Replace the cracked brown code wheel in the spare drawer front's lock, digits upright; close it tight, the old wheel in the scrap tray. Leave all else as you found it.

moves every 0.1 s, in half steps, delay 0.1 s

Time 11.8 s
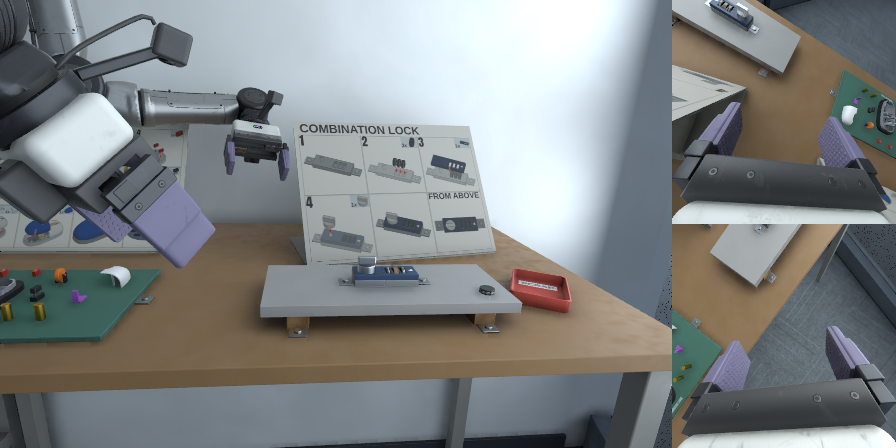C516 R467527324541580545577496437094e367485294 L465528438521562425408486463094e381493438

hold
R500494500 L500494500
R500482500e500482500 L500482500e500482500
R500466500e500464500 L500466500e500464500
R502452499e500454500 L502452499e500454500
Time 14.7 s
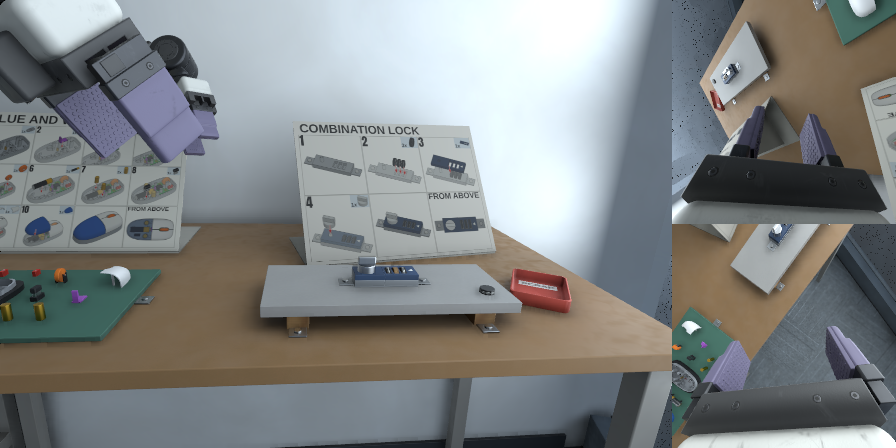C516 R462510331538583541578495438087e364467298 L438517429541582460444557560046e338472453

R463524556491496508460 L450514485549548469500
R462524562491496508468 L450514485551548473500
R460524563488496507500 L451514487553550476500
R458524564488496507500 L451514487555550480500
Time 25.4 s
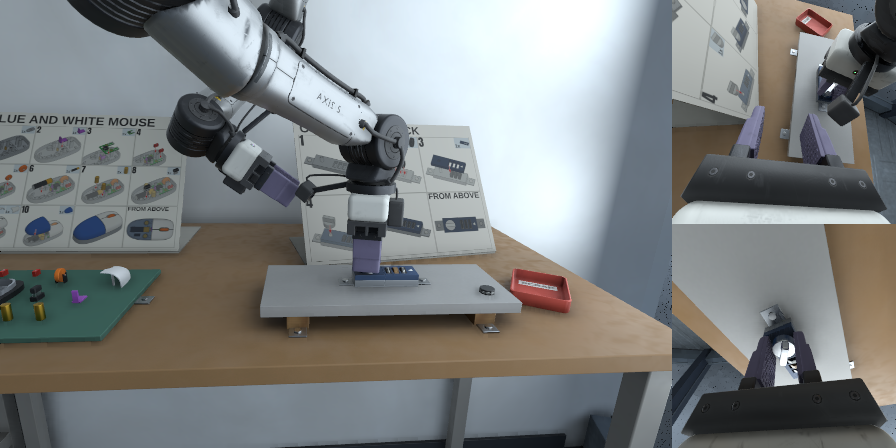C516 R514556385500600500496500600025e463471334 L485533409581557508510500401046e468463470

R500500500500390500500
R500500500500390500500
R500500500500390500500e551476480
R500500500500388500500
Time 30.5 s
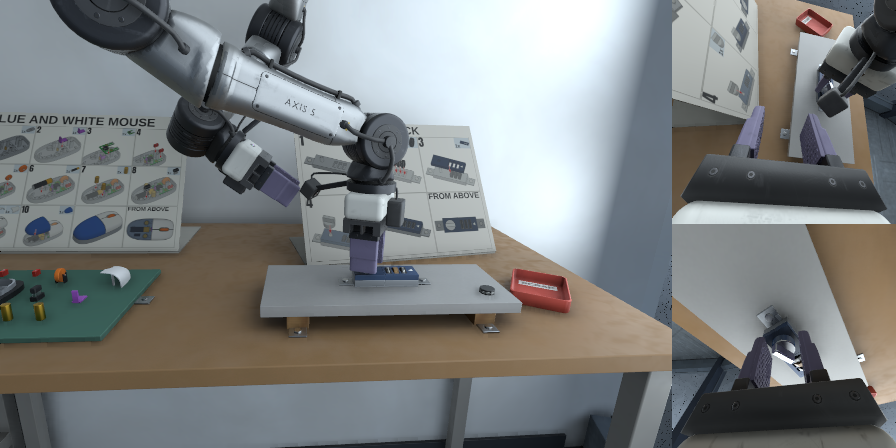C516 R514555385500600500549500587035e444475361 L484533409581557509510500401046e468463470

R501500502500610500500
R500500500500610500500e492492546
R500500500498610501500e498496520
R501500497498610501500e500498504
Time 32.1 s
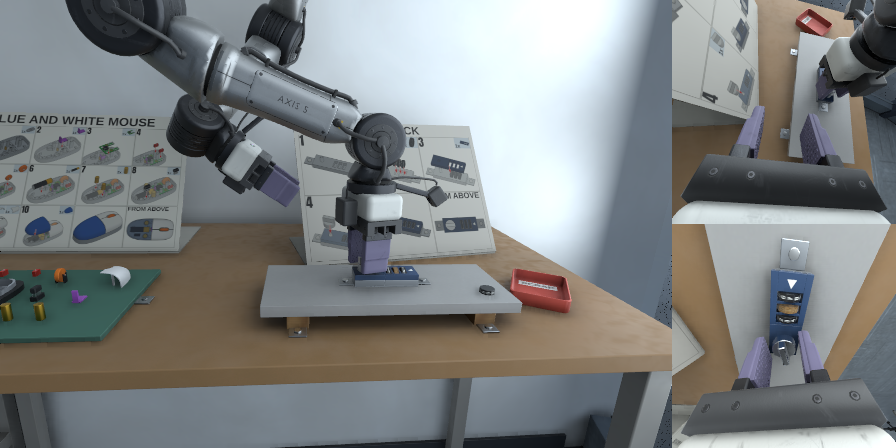C516 R514555385500600500537500407032e442473372 L485533409581557508510500401046e468463470

hold
hold
R500500500500492500500
R500500500500454500500e503506468
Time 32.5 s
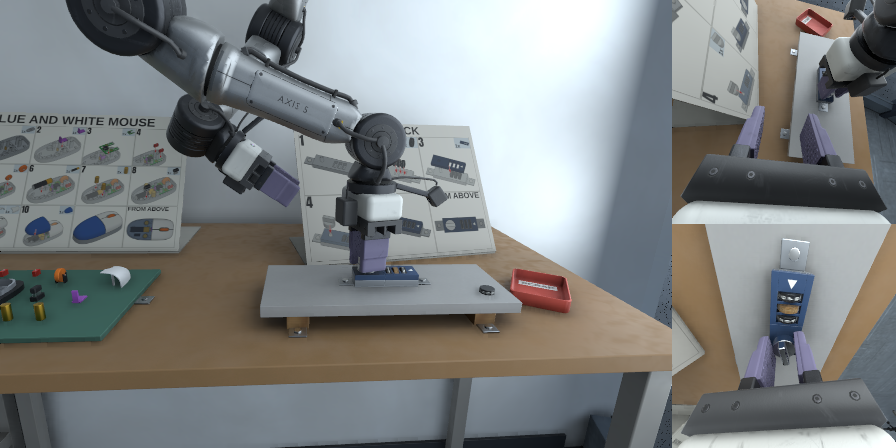C516 R514555385500600500537500407026e442473372 L485533409581557508510500401046e468463470

R500500500499412498500
R500500500499392498500
R500500500500390500500e517508437
R500500500499388498500
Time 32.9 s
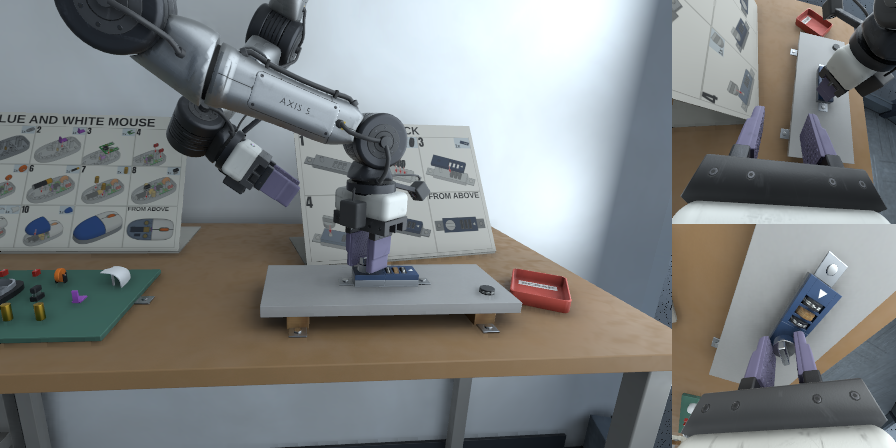C516 R514555385500600501585500448026e445475360 L485533409581557508510500401046e468463470

R500500500499388498500
R500500500499390498500e529500442
R500500500499390498500
R500500500500388500500
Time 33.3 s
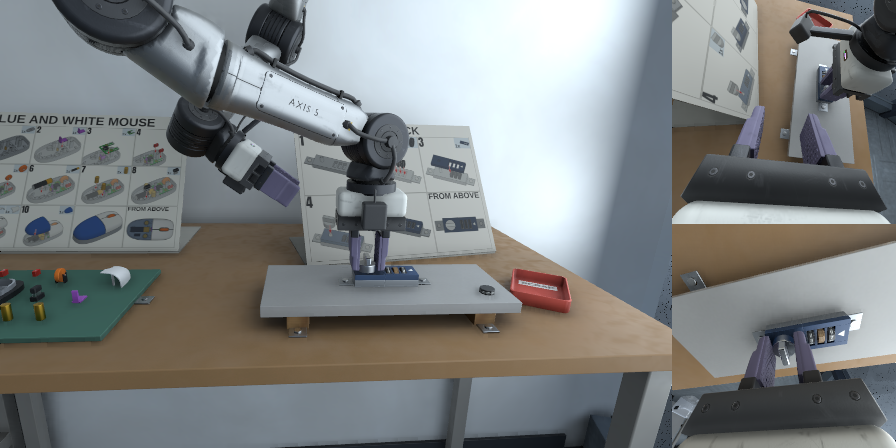C516 R514555385500600500596500527026e450475347 L485533409581557508510500401046e468463470

R500500500500390500500
R500500500500390500500e539490452
R500500500500390500500
R500500500500388500500
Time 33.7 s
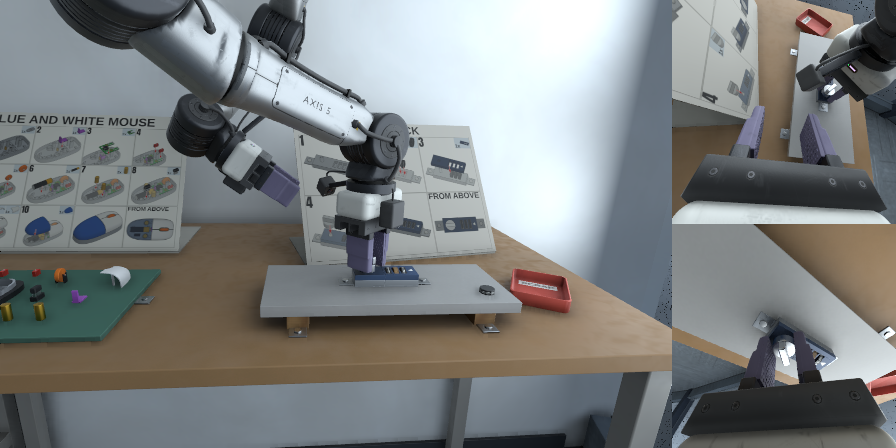C516 R514555385500600500546500589026e458473338 L485534409581557508510500401046e468463470

R500500500500388500500e545484462
R501500502500390500500
R501500502500390500500
R501500502500390500500e549476474
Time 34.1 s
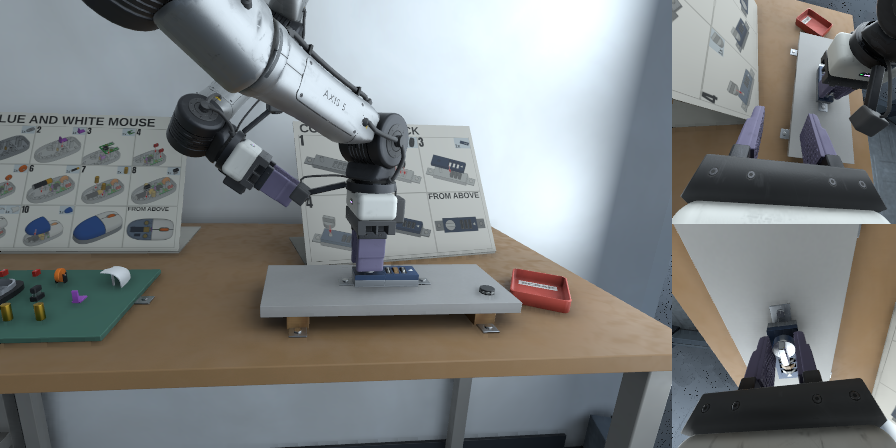C516 R514555385500600500466500594026e468470331 L485533409581557508510500401046e468463470

R501500502500388500500
R501500502500388500500
R501500502500390500500
R499500503500390500500e552470490
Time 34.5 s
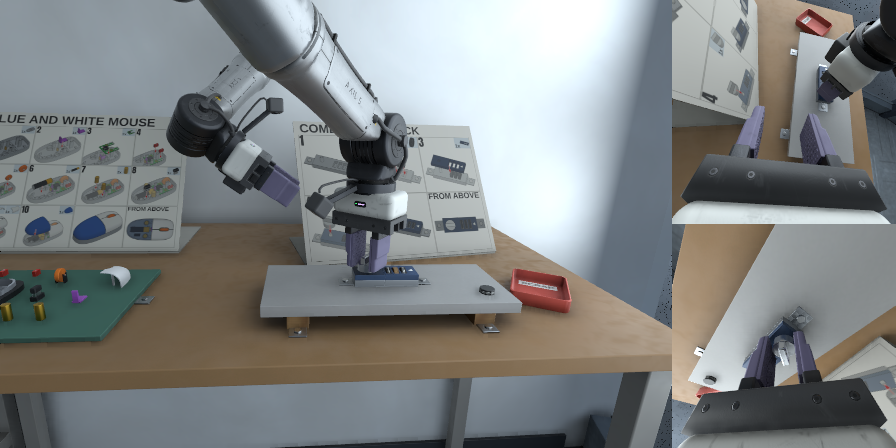C516 R514555385500600500412500548026e476466328 L485533409581557508510500401046e468463470

R499500503500388500500
R499500503500388500500
R498500501500390500500e535478500
R498500501500390500500e516490500
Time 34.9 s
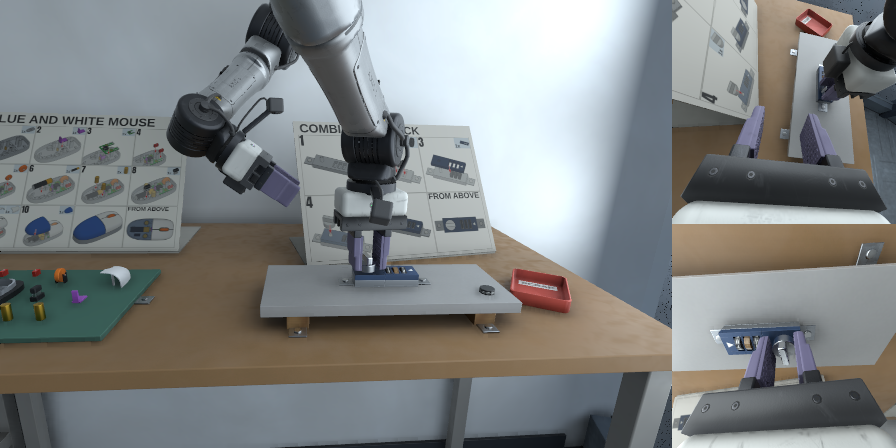C516 R514555385500600500409500458026e488459326 L485533409581557508510500401046e468463470

R498500501500390500500e507494500
R498500501500390500500e503498501
R498500501500388500500e498500501
R498500501500388500500e500500500
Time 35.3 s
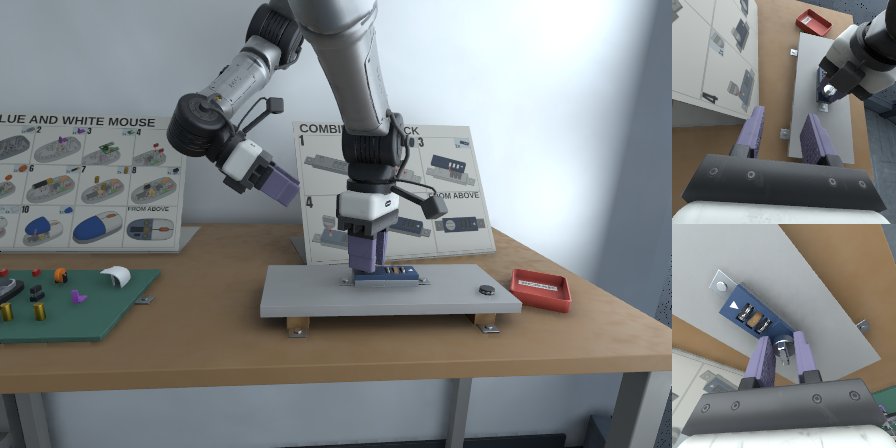C516 R514555385500600500468500405026e489458326 L485533409581557508510500401046e468463470

R498500501500388500500e502500499
R498500501500390500500e499500498
R498500501500396500500
R498500501500434500500
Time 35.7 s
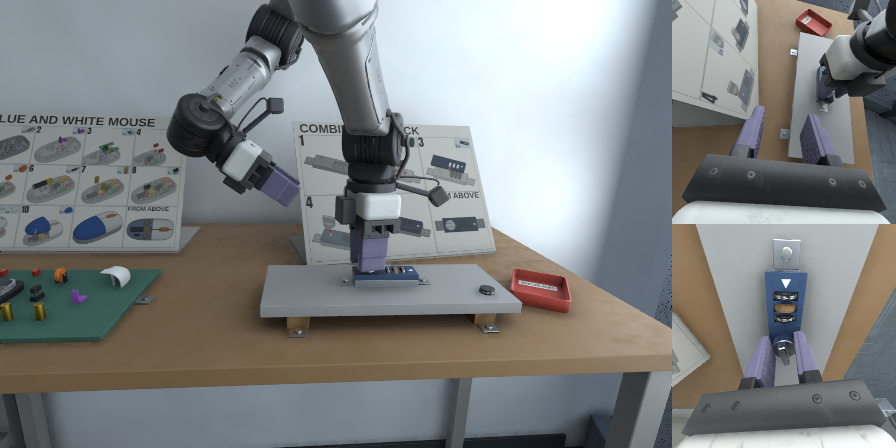C516 R514555385500600500548500412026e491457327 L485533409581557508510500401046e468463470

R498500501500476500500
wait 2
R498500501500500500510
R500500500500500500509
hold
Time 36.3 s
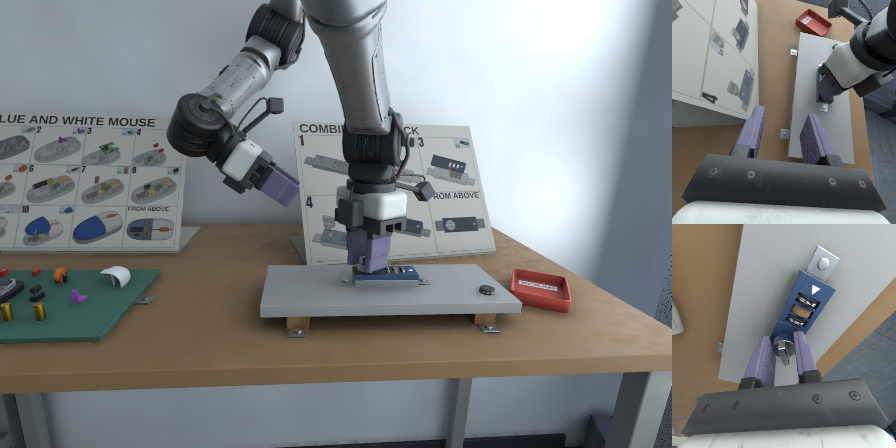C516 R514555385500600500564500424026e492456327 L485533409581557508510500401046e468463470

hold
hold
R500500500
R500500500500526500500
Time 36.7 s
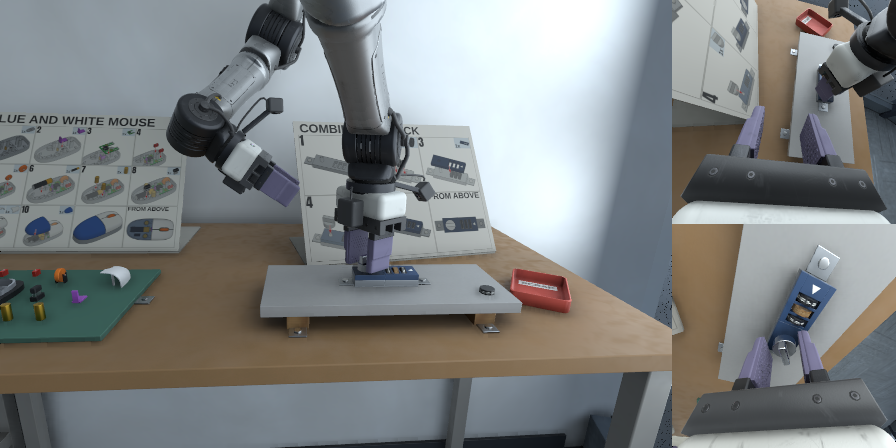C516 R514555385500600500564500423035e492456327 L485533409581557508510500401046e468463470

R500500500500568500500
R497500499500600500500
R499500498500610500500
R500500500500610500500
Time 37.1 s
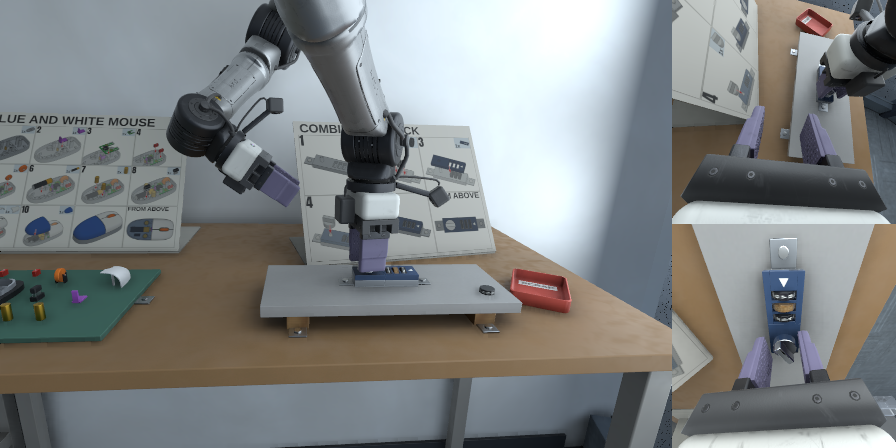C516 R514555385500600500506500400035e484461326 L484533409581557508510500401046e468463470

R501500502500610500500
R500500500500612500500
R500500500500612500500
R500502500500610500500
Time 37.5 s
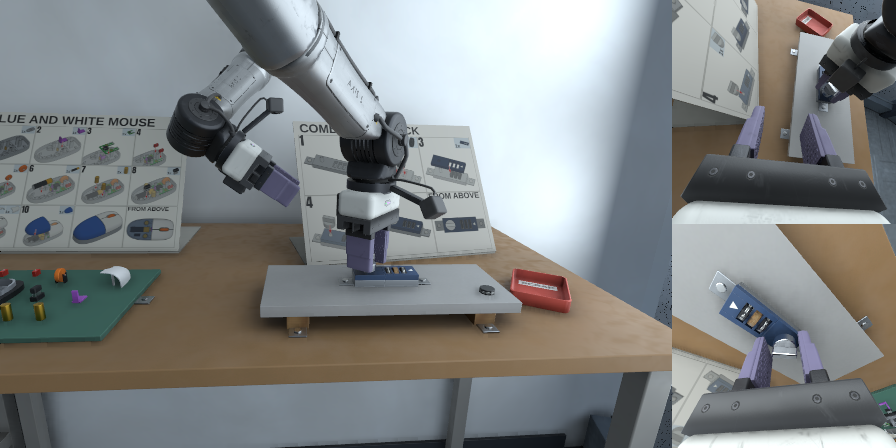C516 R514555385500600500430500428035e473467328 L485533409581557508510500401046e468463470

R500502500500610500500
R500500500499610498500
R500500500497610499500
R501500502500610500500
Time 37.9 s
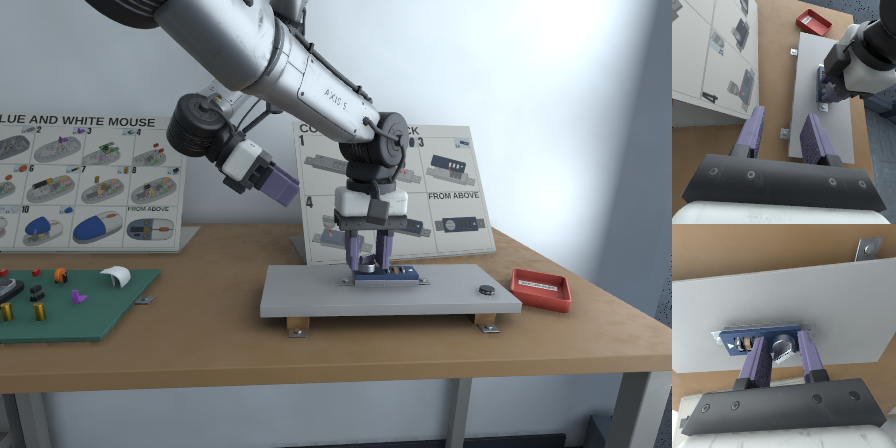C516 R514555385500600500400500502035e462472334 L484533409581557509510500401046e468463470

R500500500500610500500
R500500500500612500500
R498500501500612500500
R500500500500610500500
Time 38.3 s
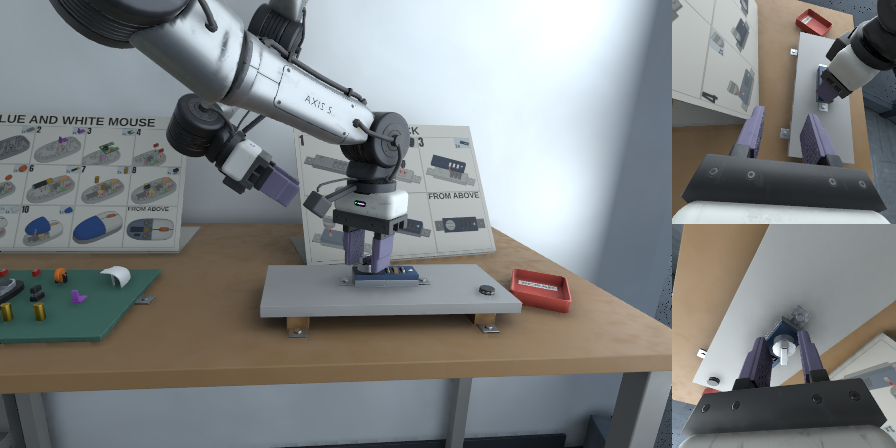C516 R514555385500600500426500568035e455474341 L485533409581557509510500401046e468463470

R500500500500610500500
R501500502499610498500
R500500500498610501500e475500552
R500500500500610500500
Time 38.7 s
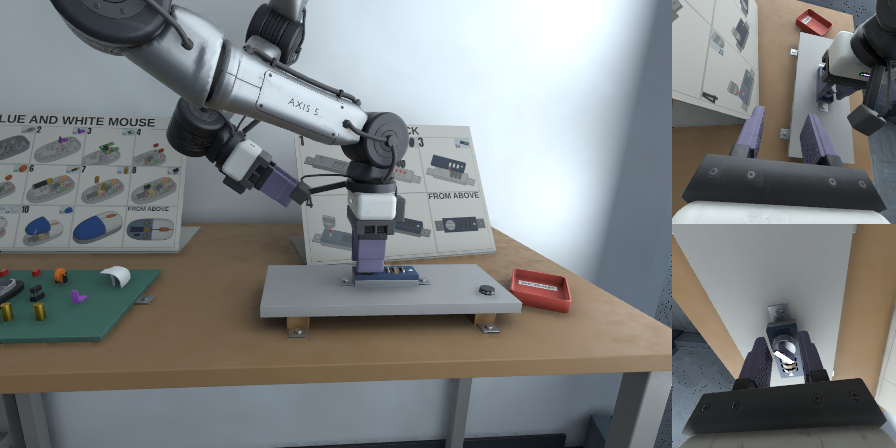C516 R514555385500600500510500600035e446475354 L484533409581557509510500401046e468463470

R502500499500610500500
R499500503500610500500
R499500503500610500500e488490558
R500500500497610499500e492490546
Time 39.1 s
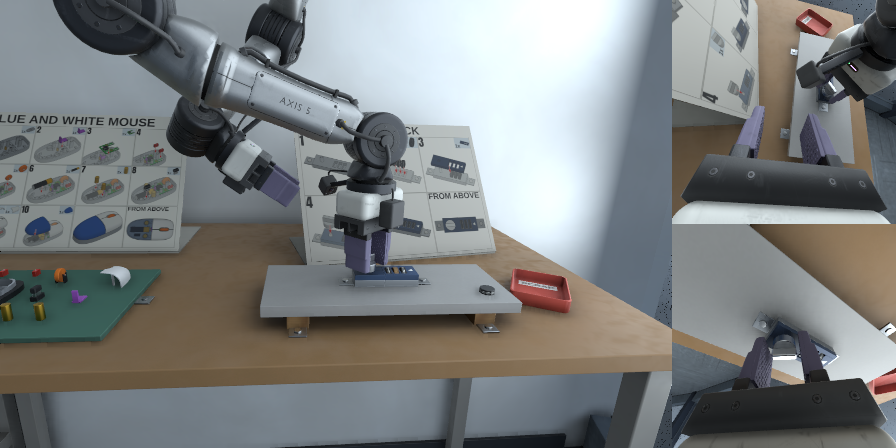C516 R514555385500600501580500560035e443474367 L485533409581557509510500401046e468463470

R500500500498610501500e496494525
R500500500500612500500e499498510
R502498499500612500500e499500503
R500498500500610500500e500500500
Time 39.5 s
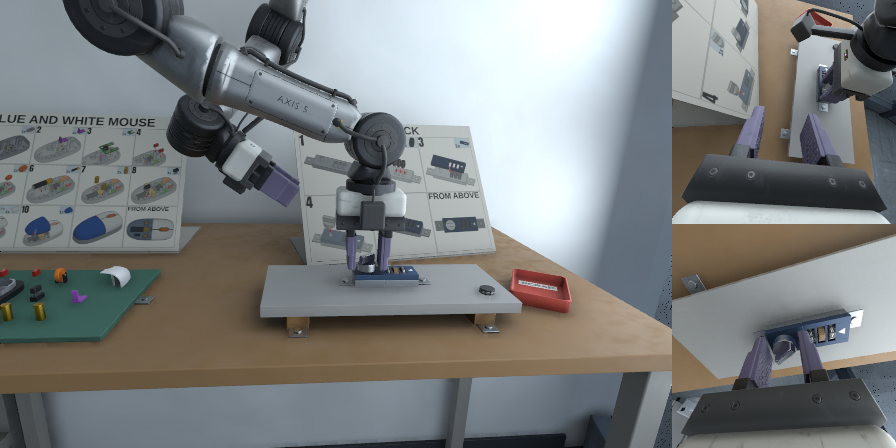C516 R514555385500600500598500482035e442473371 L485533409581557508510500401046e468463470

R501500502500610500500e500500500
R500500500500612500500e500500500
R500500500500612500500e500500500
R500500500500586500500e501502497
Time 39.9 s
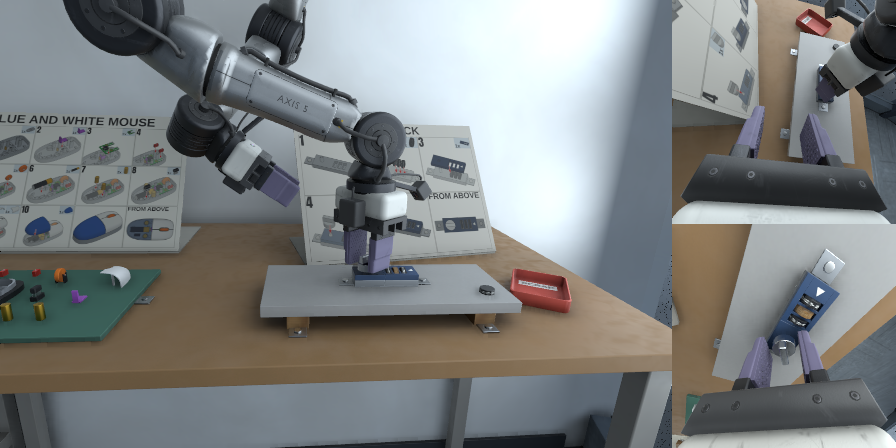C516 R514555385500600500562500422035e442473371 L485533409581557508510500401046e468463470

R500500500500542500500
hold
hold
R500500500500500500465
